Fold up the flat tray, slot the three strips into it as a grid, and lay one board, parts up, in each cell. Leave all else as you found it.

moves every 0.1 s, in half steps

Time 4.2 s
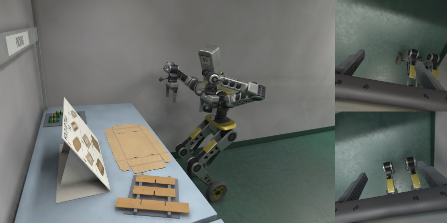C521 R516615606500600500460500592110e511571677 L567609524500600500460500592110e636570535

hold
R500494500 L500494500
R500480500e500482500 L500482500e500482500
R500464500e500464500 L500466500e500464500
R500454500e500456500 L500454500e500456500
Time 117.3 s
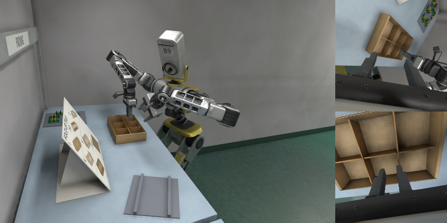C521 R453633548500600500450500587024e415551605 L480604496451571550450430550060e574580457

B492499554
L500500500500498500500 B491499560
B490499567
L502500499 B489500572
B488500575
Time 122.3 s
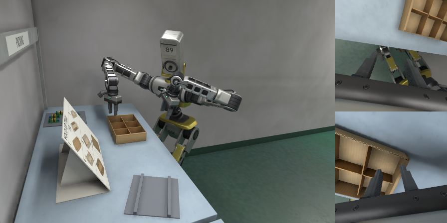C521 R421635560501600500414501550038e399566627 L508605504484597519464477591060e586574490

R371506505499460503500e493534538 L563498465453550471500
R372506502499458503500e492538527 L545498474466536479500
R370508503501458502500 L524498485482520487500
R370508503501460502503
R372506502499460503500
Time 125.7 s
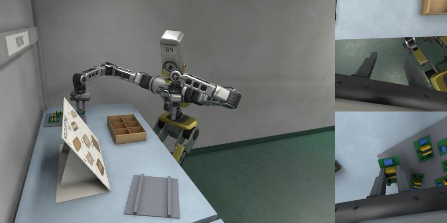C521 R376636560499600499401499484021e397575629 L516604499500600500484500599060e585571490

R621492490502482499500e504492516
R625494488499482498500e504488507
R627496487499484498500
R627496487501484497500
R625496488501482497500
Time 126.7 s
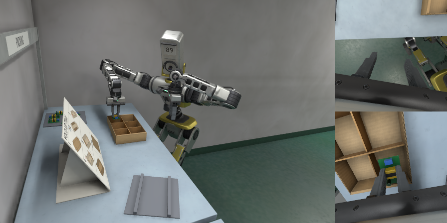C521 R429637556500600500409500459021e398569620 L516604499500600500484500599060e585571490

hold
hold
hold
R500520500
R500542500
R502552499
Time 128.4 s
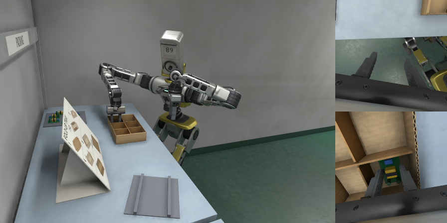C521 R429651556500600500409500459036e397575617 L516604499500600500484500599060e585571490

R500438500e507470514
R495420503500502500500
R464446512500508500500
R427484525500516500500
R403502535502522499500
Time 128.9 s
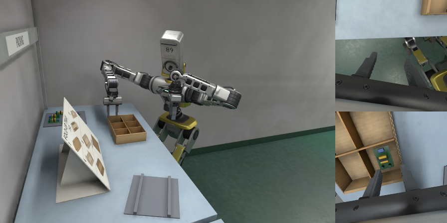C521 R421637559500600499406500465040e397572626 L516605499500600500484500599060e585571490

R395502537503524501500
R394502538501524502500e505520556
R392502539501524502500e507516551
R392500539501524502500e505516536
R391500537501524502500e504512525
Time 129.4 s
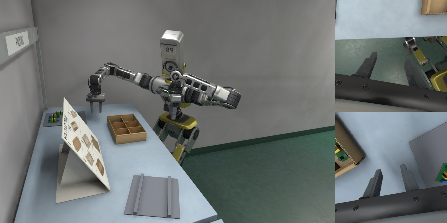C521 R392638569500600500401500487040e398578641 L516604499500600500484500599060e585571490

R391502537500524500500
R392502539500524500500
R392502539501524502500
R394500536501524502500
R409500530499520503500
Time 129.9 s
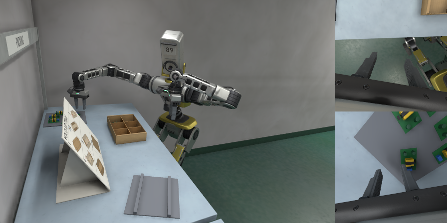C521 R362638580501600500401501510040e398580642 L516604499500600500484500599060e585571490

R431500523499516503500e497490481
R463500511e497494486
R488498502501502502500e499498494
hold
hold
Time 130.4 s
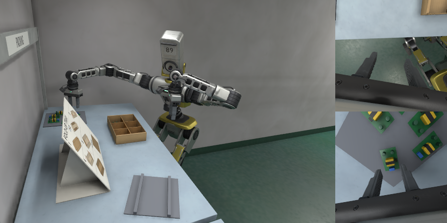C521 R352638583500600500402500518040e398579639 L516604499500600500484500599060e585571490

hold
hold
R501500497
hold
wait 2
R502536499
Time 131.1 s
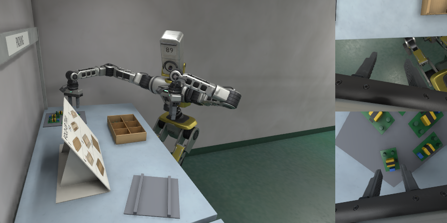C521 R352638583500600500402500517040e398579639 L516604499500600500484500599060e585571490

R503570501
R501566502500502500500
R500542500500502500493
R502520499
hold
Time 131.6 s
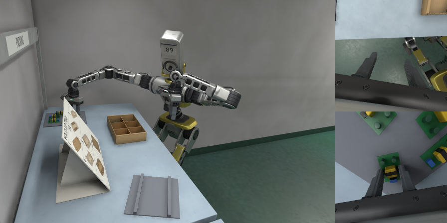C521 R353651583500600500402500518033e397583638 L516604499500600500484500599060e585571490

hold
R500498500500500500467
hold
R500500500
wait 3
R500498500
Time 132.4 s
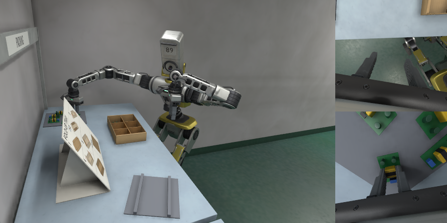C521 R353651583500600500402500518021e397583638 L516604499500600500484500599060e585571490

R500484500
R502466499
R509438495498498501500
R523422488500494500500
R555442471500488500500
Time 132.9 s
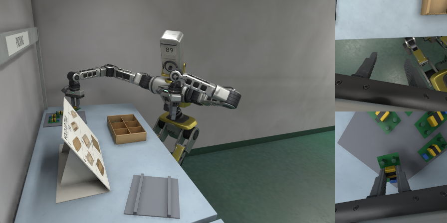C521 R357637580500600499401500515021e398581640 L516604499500600500484500599060e585571490

R584474453502484499500
R596492447502480499500
R600496445500478500500
R600498445499480498500
R600498445499480498500e497482468
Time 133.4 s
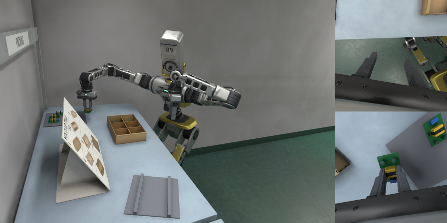C521 R384635566499600500400499496021e397579638 L516604499500600500484500599060e585571490

R602498444499480498500e496478459
R600498445499480498500e497480452
R600498445499480498500e499480442
R600496445500480500500e500478436
R601496447500478500500e505478427
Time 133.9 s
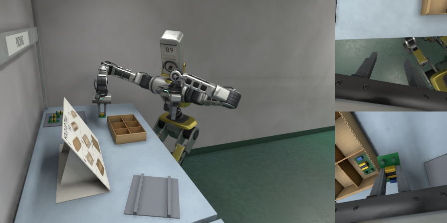C521 R412634551499600500403499477021e397573623 L516604499500600500484500599060e585571490

R599498448499478498500e511478422
R598498446499480498500e516480419
R594500448499482498500e520484417
R577512457499484498500e519492429
R552522470499488498500
